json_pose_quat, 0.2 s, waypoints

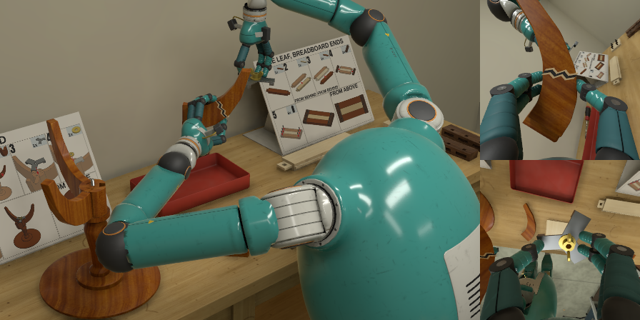R 532 -242 375, 1 1 -100, 2 -100 -1, 53, tips 0 -34 145, 12 37 147, -12 36 147. L 501 -62 339, 30 -94 17, -45 -29 -85, 45, tips 0 30 146, 12 -31 146, -12 -34 146. Base. Camera -648 1267 1122, 56 -69 -46, -77 -63 1
{"right": {"position": [0.532, -0.242, 0.375], "rotation": [0.005, -1.000, -0.009, -0.004], "gripper": 0.053, "thumb": [0.000, -0.034, 0.145], "index": [0.012, 0.037, 0.147], "middle": [-0.012, 0.036, 0.147]}, "left": {"position": [0.501, -0.062, 0.339], "rotation": [0.088, 0.264, -0.590, 0.758], "gripper": 0.045, "thumb": [0.000, 0.030, 0.146], "index": [0.012, -0.031, 0.146], "middle": [-0.012, -0.034, 0.146]}, "base": [0.000, 0.000, 0.000]}

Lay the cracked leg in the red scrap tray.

{"right": {"position": [0.533, -0.240, 0.376], "rotation": [0.003, -1.000, -0.009, -0.003], "gripper": 0.038, "thumb": [0.000, -0.018, 0.141], "index": [0.012, 0.022, 0.144], "middle": [-0.012, 0.022, 0.144]}, "left": {"position": [0.501, -0.060, 0.339], "rotation": [0.089, 0.264, -0.589, 0.759], "gripper": 0.031, "thumb": [0.000, -0.001, 0.135], "index": [0.012, -0.003, 0.137], "middle": [-0.012, -0.008, 0.139]}, "base": [-0.001, -0.003, -0.008]}
